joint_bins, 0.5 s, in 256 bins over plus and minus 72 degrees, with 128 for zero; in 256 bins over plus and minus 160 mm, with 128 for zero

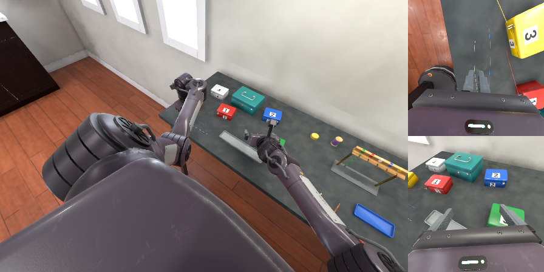R joints 51 -12 -85 44 -6 -25 -117, 602 264 944, 61 54 -58, 66 -75 0, 110. L joints 26 19 31 62 66 -92 170, 438 581 917, 4 2 -100, 100 3 4, 10. Torso joints 871. Camera 104 61 1573, 38 46 -80, 77 -64 0

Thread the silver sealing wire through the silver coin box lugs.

127 124 128 122 131 128 128 255 136 128 131 116 137 135 128 23 128
